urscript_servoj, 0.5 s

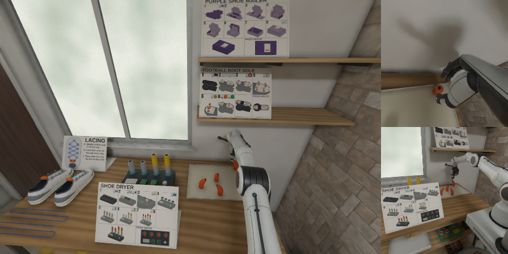R joints 5 65 39 -38 52 28, 927 -115 133, 0 1 -100, 83 -56 0, 55, tips 21 28 177, 34 104 178, 9 104 178, -14 57 94, -30 56 84. Torso joints 538. Base. Camera 34 163 854, 88 7 -46, 8 -100 0
servoj([0.0810, 1.1419, 0.6802, -0.6652, 0.9146, 0.4933])
rq_move(152)
set_thumb([0.021, 0.028, 0.177])
set_index([0.034, 0.104, 0.178])
set_middle([0.009, 0.104, 0.178])
set_ring([-0.014, 0.057, 0.094])
set_little([-0.030, 0.056, 0.084])
set_torso([0.538])
set_base([0.000, 0.000, 0.0000])

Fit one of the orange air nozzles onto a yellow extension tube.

servoj([0.1094, 1.2561, 0.6494, -0.6623, 0.8165, 0.5479])
set_thumb([0.021, 0.029, 0.177])
